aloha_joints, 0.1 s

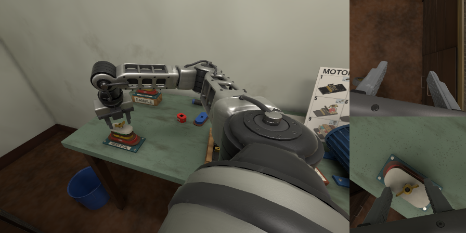R joints 84 61 -80 109 -108 93 77, 471 -306 100, 25 -15 -95, -51 -86 0, 56. L joints 61 95 -44 125 -99 115 118, 288 470 175, -2 40 -91, 100 5 0, 70. Torso joints 327. Base. Head -59 36. Camera 85 -75 416, 42 -69 -59, -86 -52 0
[1.058, 1.662, -0.761, 2.184, -1.731, 2.010, 2.059, 0.63, 1.473, 1.064, -1.389, 1.905, -1.881, 1.616, 1.344, 0.51, 0.327, 0.000, 0.000, 0.000, -1.028, 0.626]

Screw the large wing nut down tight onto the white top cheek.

[1.058, 1.662, -0.760, 2.184, -1.730, 2.011, 2.059, 0.63, 1.476, 1.024, -1.371, 1.790, -1.768, 1.663, 1.358, 0.51, 0.327, 0.000, 0.000, 0.000, -1.026, 0.626]
